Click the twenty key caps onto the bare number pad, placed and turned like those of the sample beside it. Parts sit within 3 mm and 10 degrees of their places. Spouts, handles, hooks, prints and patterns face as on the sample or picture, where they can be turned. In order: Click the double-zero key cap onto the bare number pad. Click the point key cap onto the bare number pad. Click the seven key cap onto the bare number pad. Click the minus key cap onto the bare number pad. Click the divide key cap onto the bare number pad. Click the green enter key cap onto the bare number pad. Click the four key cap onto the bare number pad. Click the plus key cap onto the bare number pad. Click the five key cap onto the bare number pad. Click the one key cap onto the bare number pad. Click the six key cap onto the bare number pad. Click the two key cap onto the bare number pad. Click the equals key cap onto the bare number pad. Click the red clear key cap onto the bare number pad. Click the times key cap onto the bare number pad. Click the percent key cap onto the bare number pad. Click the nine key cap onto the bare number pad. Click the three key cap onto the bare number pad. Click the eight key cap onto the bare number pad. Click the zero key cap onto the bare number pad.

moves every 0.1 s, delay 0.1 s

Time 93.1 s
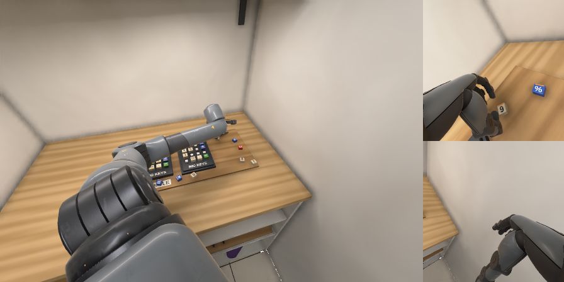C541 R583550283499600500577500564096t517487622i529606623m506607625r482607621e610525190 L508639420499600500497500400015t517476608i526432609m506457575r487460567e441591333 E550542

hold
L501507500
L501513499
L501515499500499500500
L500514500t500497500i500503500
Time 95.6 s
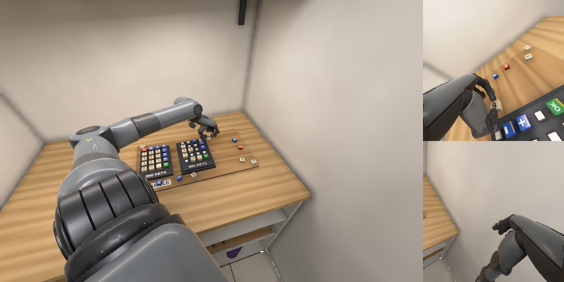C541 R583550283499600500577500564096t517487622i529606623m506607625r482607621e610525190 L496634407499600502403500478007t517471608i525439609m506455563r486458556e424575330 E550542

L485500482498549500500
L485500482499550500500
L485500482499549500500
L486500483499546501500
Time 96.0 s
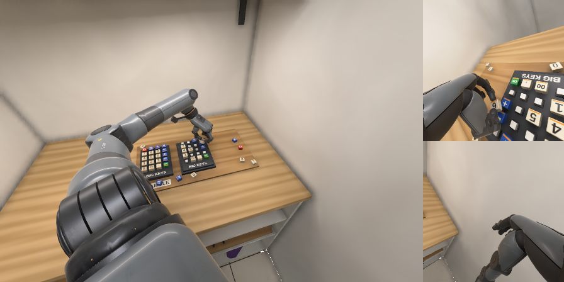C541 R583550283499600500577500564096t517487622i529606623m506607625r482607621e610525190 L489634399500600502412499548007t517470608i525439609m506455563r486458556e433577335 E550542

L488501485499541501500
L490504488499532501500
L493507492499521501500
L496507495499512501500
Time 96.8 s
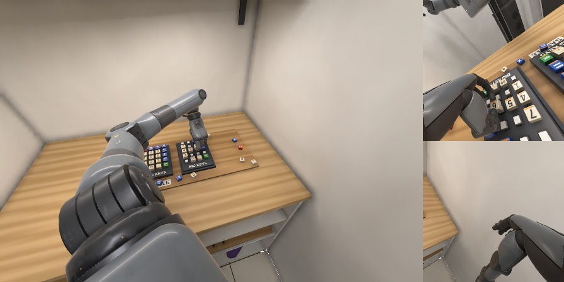C541 R583550283499600500577500564096t517487622i529606623m506607625r482607621e610525190 L484637393500600501455499589007t517470608i525439609m506455563r486458556e439578338 E550542

hold
L500500500500500500500
hold
hold
L500503500501497499500e496497500
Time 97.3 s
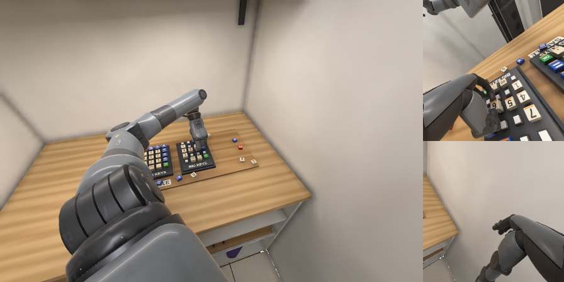C541 R583550283499600500577500564096t517487622i529606623m506607625r482607621e610525190 L484637393500600501456499590007t517470608i525439609m506455563r486458556e440578339 E550542

L500507501502495499500
L500509501502496499500
L500509500
L500508500
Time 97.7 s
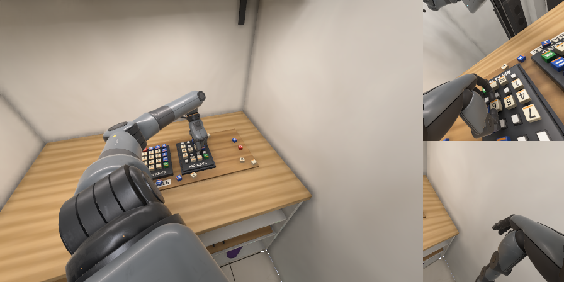C541 R583550283499600500577500564096t517487622i529606623m506607625r482607621e610525190 L484640393501600503451498587007t517470608i525439609m506455563r486458556e438578338 E550542

L500508500
L500509500
L500512500t503483493i499517490
Lt503482492i499518489
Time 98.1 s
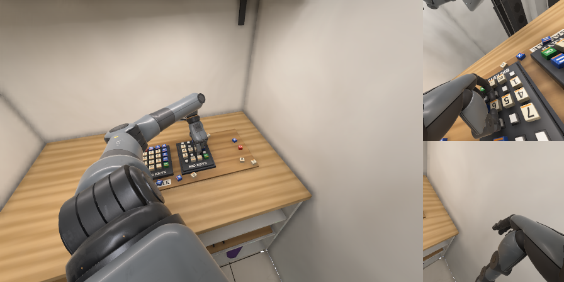C541 R583550283499600500577500564096t517487622i529606623m506607625r482607621e610526191 L484642394501600503451498587007t517471607i525439608m506455563r486458556e439579339 E550542

Lt503480491i498519489
Lt504478490i499520488
hold
Lt503483493i499516492
L500506500t501494498i500506498
L500502500t500501500i500499500
L500501500t500502500
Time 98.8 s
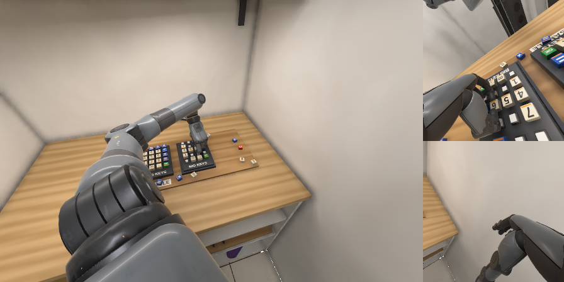C541 R583550283499600500577500564096t517487622i529606623m506607625r482607621e610526190 L484642394501600503451498587007t517471607i525439608m506455563r486458556e439579338 E550542

L500499500t500503500i500498500
L500494499t500503500i500497500
L502489499t500504500i500496500
L509487498t500502500i500495500m500501503r500501503
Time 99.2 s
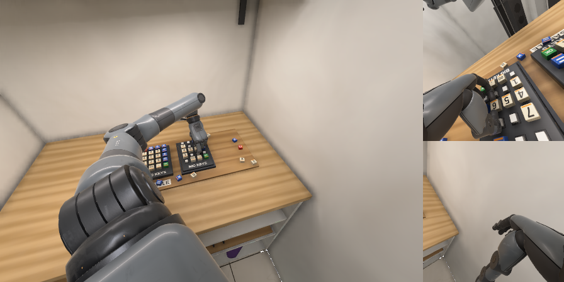C541 R583550283499600500577500564096t517487622i529606623m506607625r482607621e610525190 L484640393501600503451498587012t517474607i525437608m506455563r486458556e438578338 E550542

L519489496499499500500m500500506r500502506
L535494492m500500506r500502508
L549499488499498501500t501500501m500500506
L558500487m500500505r500500504
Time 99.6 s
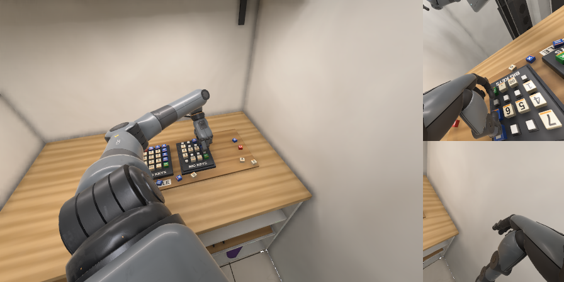C541 R583550283500600500577500564096t517487622i529606623m506607625r482607621e610525190 L495636391501600502450499587016t516476607i526432608m506455569r487460563e442579339 E550542

L562500486500498500500m500501505r500500503
L562500486500498500500
L561500486499498500500
L561500486499498500500
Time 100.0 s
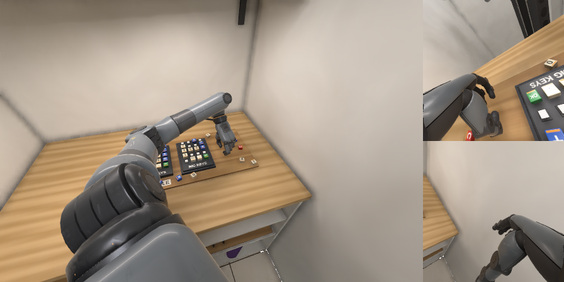C541 R583550283500600500577500564096t517487622i529606623m506607625r482607621e610525190 L521637385500600501448499585015t517476608i526432608m506457574r487460566e456584341 E550542

L560501486500498500500
L554504487500498500500
L546507489
L530507493500499499500
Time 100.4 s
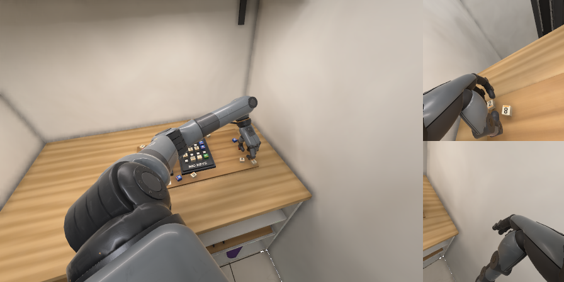C541 R583550283499600500577500564096t517487622i529606623m506607625r482607621e610525190 L545638379499600500445499584015t517476608i526432608m506457575r487460567e473586342 E550542

L515507496
hold
hold
L499500501
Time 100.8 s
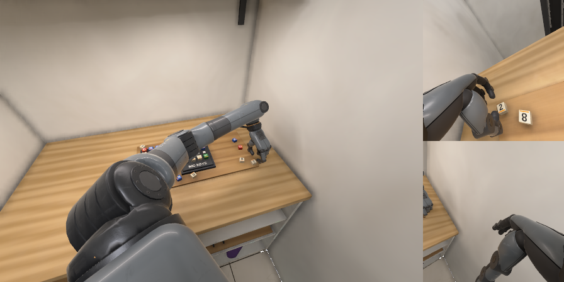C541 R583550283499600500577500564096t517487622i529606623m506607625r482607621e610525190 L552640377500600500445500583015t517476608i526432608m506457575r487460567e476587341 E550542

L501500500
hold
L500500500
hold
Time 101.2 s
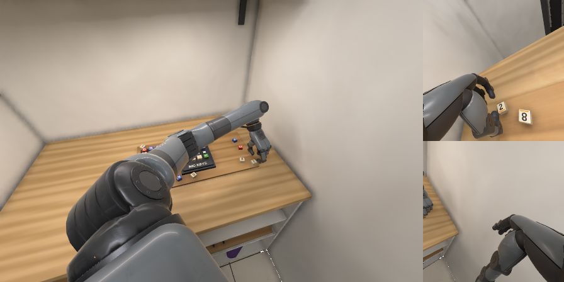C541 R583550283499600500577500564096t517487622i529606623m506607625r482607621e610525190 L552640377500600500445500583015t517476608i526432608m506457575r487460567e477587341 E550542

hold
L499507498
L499514497500499500500e498502499
L500516497
L500514499t500497500i500502501
